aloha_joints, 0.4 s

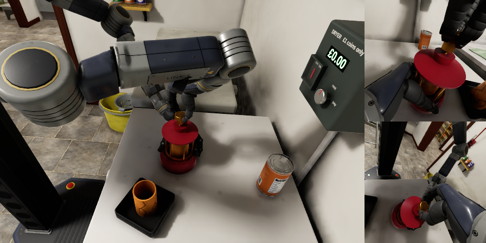R joints 3 77 -65 28 97 -103 -108, 556 -44 190, 0 0 -100, -70 72 0, 23, tips 15 29 124, 24 67 125, 6 67 124, -10 43 56, -22 41 51. L joints 30 55 -109 65 40 -3 86, 559 -37 39, -4 -77 -64, -100 4 1, 96, tips 16 12 123, 21 -102 125, 5 -108 125, -12 -105 122, -28 -97 106. Torso joints 694. Base. Camera 565 -485 556, -1 75 -66, 100 5 5
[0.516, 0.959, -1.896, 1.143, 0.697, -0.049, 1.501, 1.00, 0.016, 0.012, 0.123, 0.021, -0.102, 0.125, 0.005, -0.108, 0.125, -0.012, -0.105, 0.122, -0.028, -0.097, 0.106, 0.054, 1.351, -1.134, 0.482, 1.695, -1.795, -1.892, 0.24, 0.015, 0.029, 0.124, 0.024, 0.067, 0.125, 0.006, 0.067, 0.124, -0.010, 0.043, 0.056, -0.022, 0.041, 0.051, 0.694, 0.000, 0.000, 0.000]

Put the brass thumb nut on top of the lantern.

[0.518, 0.946, -1.888, 1.140, 0.685, -0.048, 1.491, 0.91, 0.009, -0.011, 0.127, 0.021, -0.090, 0.128, 0.005, -0.095, 0.127, -0.012, -0.101, 0.122, -0.028, -0.097, 0.106, 0.101, 1.316, -1.119, 0.559, 1.687, -1.739, -1.791, 0.08, 0.017, 0.044, 0.119, 0.023, 0.058, 0.123, 0.005, 0.061, 0.122, -0.010, 0.043, 0.056, -0.021, 0.041, 0.052, 0.694, 0.000, 0.000, 0.000]
